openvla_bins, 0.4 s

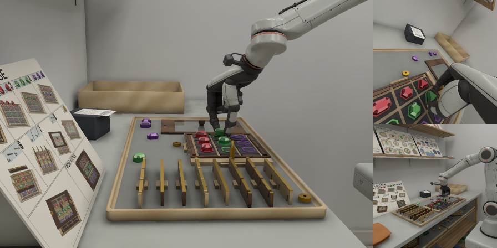R 100 8 1123, -4 97 25, -56 -23 80, 14, tips 21 40 177, 22 87 178, 9 63 94, -15 59 84, -31 57 76. Base. Camera 332, 2 -97 -23

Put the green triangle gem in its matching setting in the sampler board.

127 132 130 132 131 130 0 128 128 128 128 128 128 128 128 128 128 128 128 128 128 128 128 128 128
